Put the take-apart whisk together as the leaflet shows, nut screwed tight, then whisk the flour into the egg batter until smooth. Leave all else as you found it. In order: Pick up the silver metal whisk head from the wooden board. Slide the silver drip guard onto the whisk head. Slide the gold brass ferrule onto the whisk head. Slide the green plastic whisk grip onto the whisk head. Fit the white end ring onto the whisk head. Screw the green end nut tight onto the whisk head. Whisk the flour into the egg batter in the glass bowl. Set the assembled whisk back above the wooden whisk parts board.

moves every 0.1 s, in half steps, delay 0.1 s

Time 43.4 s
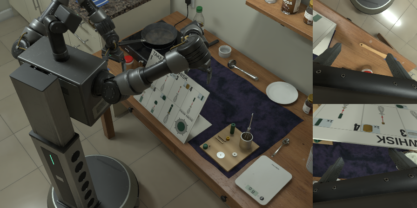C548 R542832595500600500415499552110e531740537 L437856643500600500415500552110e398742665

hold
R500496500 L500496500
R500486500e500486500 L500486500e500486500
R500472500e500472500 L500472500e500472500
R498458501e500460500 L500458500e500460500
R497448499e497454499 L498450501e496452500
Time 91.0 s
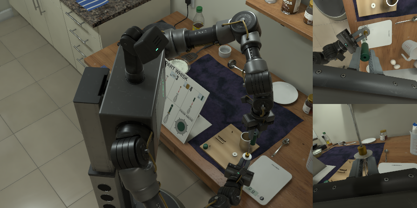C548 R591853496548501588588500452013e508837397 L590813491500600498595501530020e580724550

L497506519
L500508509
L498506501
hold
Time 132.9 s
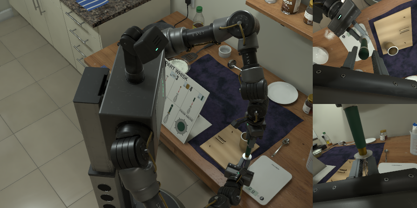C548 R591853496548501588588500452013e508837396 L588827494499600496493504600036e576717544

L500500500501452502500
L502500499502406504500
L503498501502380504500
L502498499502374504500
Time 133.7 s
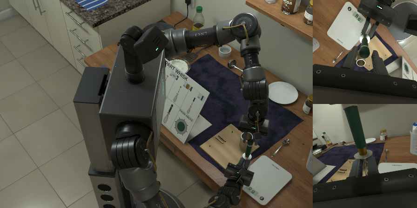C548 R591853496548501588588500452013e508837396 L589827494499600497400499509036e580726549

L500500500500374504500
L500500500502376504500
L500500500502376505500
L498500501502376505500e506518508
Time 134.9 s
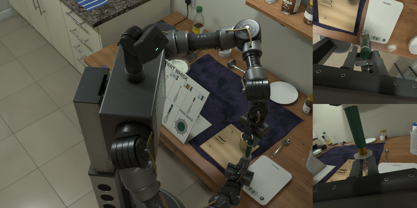C548 R591853496548501588588500452013e508837397 L589827494499600497581499442036e584736553

L500498500500374504500e500502500
L500500500500376504500e499500498
L500500500500374504500e498492501
L500500500502384504464e499496498
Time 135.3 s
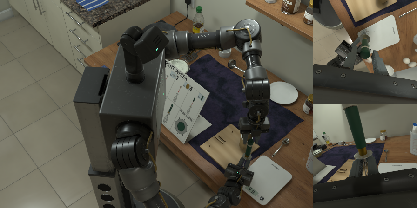C548 R591853496548501588588500452013e508837397 L589827494499600496597502525036e584736553

L498500501502424504500
L500500500501468502500
L500500500
hold
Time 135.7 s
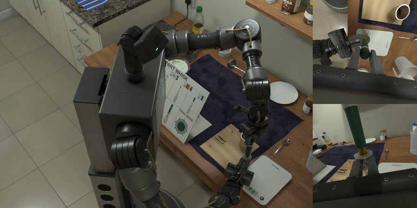C548 R591853496548501588588500452013e508837397 L589827494499600497582503557024e584736553

hold
L498500501499550498500
L499500503498598496500e495478498
L499500503498624496500
L501498502500624496500
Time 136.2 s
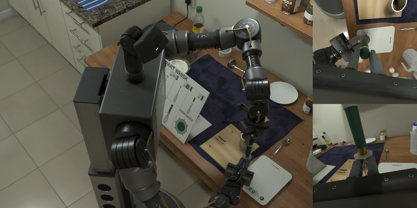C548 R590853496548501588588500452013e508837397 L589827494499600496596502527024e583734553

L500498500500624496500e491472489
L500500500500624496500
L500500500500626496500
L500500500498626495500e490472487
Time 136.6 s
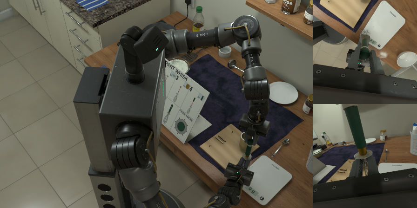C548 R590853496548501588588500452013e508837397 L589827494499600496583499445024e582729551

L500500500498626495500
L500500500499624494500
L499500498500624496500
L500500500500624496500e487474480
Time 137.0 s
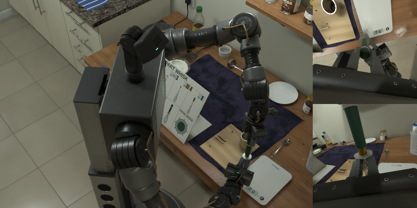C548 R591853496548501588588500452013e508837397 L589827494499600496511496401024e580724548

L500500500499626494500
L498500501498626495500e494488492
L498498501499626494500
L500500500500624496500e500502500
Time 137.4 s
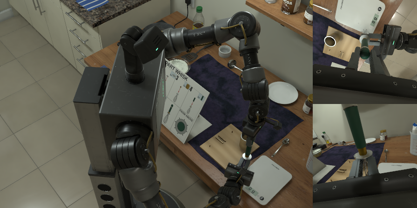C548 R591853496548501588588500452013e508837397 L589827493499600496431496428024e577720545

L500500500500626496500
L498500501498624496500e502504504
L498500501498624495500
L496500502498624495500e502502504
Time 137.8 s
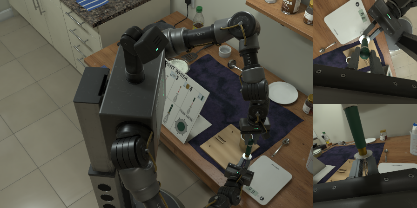C548 R591853496548501588588500452013e508837396 L589827493499600497401499517024e577720545

L498500501498626495500
L498500501498626496500e503506503
L498500501500628496500
L499500503498616496512
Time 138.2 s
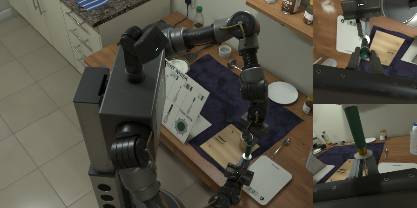C548 R591853496548502588588500452013e508837396 L588827493499600497441502581024e577719545

L499500503498578496500
L498498501499532498500
hold
L500500500500492500500
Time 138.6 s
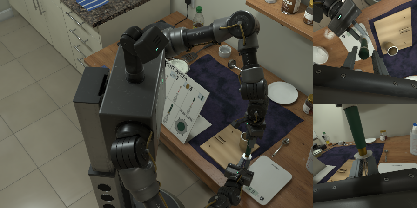C548 R591852496548501588588500452013e508837397 L588827494499600496493503600036e576718544

L502500499501450502500
L502500499502404504500
L503500501502378504500
L501500502502374504500
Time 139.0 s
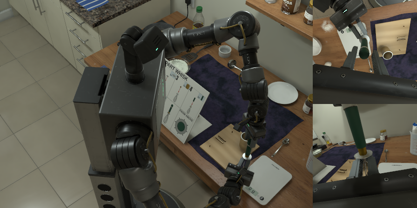C548 R591853496548501588588500452013e508837397 L589827493499600497462503592036e577719545

L500500500500374504500
L500500500500374504500e511522515
L500500500502372504500
L500500500502372504500
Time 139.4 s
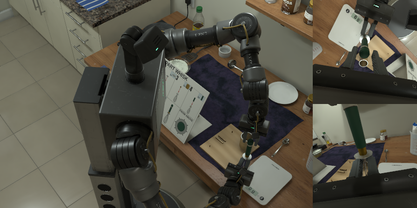C548 R591853496548501588588500452013e508837397 L589827494499600496404500529036e580725549

L500500500502372504500
L500500500502374504500
L498500501501374506500
L498500501500374504500e506522508
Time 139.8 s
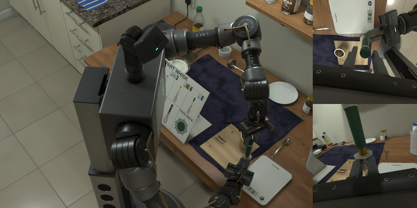C548 R591853496548501588588500452013e508837397 L589827494499600497424497435036e583732552

L500500500502372504500
L500500500502372504500
L500500500502372505500e505522502
L500500500502372505500e501500502
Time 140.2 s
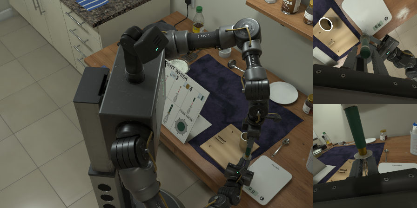C548 R590853496548501588588500452013e508837396 L589827494499600496490496401036e583735553

L500498500502372504500
L498500501502374504500e498494496
L498500501502372504500
L500500500502374504500e500502500
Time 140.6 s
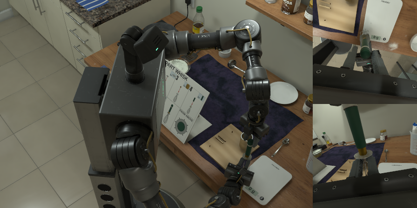C548 R591853496548501588588500452013e508837397 L589827494499600497579499439036e584736553

L500500500500374504500e499500498
L500500500501372506500
L498498501501372506500e498494496
L498500501502374504500
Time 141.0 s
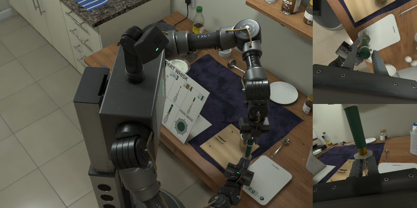C548 R591853496548501588588500452013e508837396 L589827494499600496599501511036e584737553

L500498500502374504500e502506504
L500500500502380504464
L500500500502420504500
L498502501501466502500
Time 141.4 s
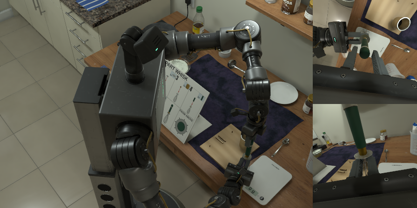C548 R590853496548501588588500452013e508837396 L589827494499600497549503587036e584739553

hold
hold
hold
hold
